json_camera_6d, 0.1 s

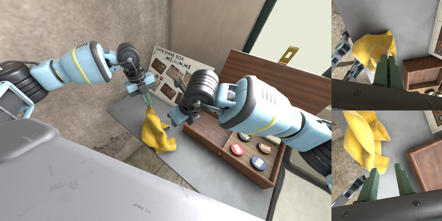R 48 40 476, -17 43 89, 80 -46 38, 30. L -78 -35 549, 22 70 68, 87 -46 19, 2. Base. Head 20 50. Camera 562, 0 -64 -77
{"right": {"position": [0.048, 0.040, 0.476], "rotation": [-0.575, -0.775, 0.264, 0.800, -0.465, 0.379], "gripper": 0.030}, "left": {"position": [-0.078, -0.035, 0.549], "rotation": [-0.444, -0.549, 0.708, 0.868, -0.461, 0.186], "gripper": 0.002}, "base": [0.000, 0.000, 0.000], "head": [0.349, 0.873]}

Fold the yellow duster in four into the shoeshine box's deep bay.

{"right": {"position": [0.043, 0.059, 0.504], "rotation": [-0.620, -0.692, 0.370, 0.778, -0.481, 0.403], "gripper": 0.030}, "left": {"position": [-0.088, -0.036, 0.563], "rotation": [-0.429, -0.461, 0.777, 0.858, -0.477, 0.191], "gripper": 0.000}, "base": [0.000, 0.000, 0.000], "head": [0.350, 0.873]}
